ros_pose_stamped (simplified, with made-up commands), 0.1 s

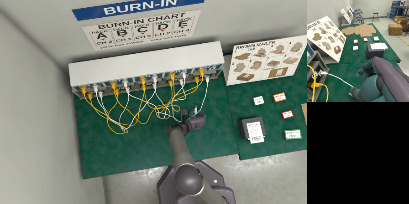R 537 -22 180, 62 -20 -76, -31 -95 0, 14, tips 15 27 124, 15 67 126, 6 44 74, -10 41 66, -21 40 59. Base. Camera 363 250 1581, 18 -3 -98, -16 -99 0
pose: {position: {x: 0.5370, y: -0.0222, z: 0.1797}, orientation: {x: 0.927, y: -0.148, z: 0.341, w: 0.054}}
gripper: {position: 0.0136}
thumb: {thumb_x: 0.0150, thumb_y: 0.0268, thumb_z: 0.1244}
index: {index_x: 0.0152, index_y: 0.0673, index_z: 0.1256}
middle: {middle_x: 0.0063, middle_y: 0.0436, middle_z: 0.0742}
ring: {ring_x: -0.0097, ring_y: 0.0406, ring_z: 0.0656}
little: {little_x: -0.0210, little_y: 0.0396, little_z: 0.0590}
base: {forward: 0.0000, left: 0.0000, turn_left: 0.000}

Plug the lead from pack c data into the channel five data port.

pose: {position: {x: 0.5220, y: -0.0288, z: 0.1220}, orientation: {x: 0.927, y: -0.148, z: 0.340, w: 0.054}}
gripper: {position: 0.0131}
thumb: {thumb_x: 0.0151, thumb_y: 0.0268, thumb_z: 0.1243}
index: {index_x: 0.0151, index_y: 0.0670, index_z: 0.1249}
middle: {middle_x: 0.0062, middle_y: 0.0432, middle_z: 0.0739}
ring: {ring_x: -0.0097, ring_y: 0.0407, ring_z: 0.0652}
little: {little_x: -0.0207, little_y: 0.0396, little_z: 0.0590}
base: {forward: 0.0000, left: 0.0002, turn_left: 0.000}
